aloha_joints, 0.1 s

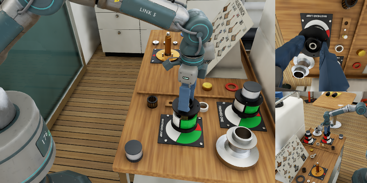R joints 10 47 68 0 64 26, 708 -115 140, 1 0 -100, 58 81 0, 44. Torso joints 182. Camera 473 -624 634, 10 76 -64, 98 -19 -7
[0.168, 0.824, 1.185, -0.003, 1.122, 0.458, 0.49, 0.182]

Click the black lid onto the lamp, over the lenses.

[0.169, 0.832, 1.176, -0.003, 1.129, 0.455, 0.37, 0.182]
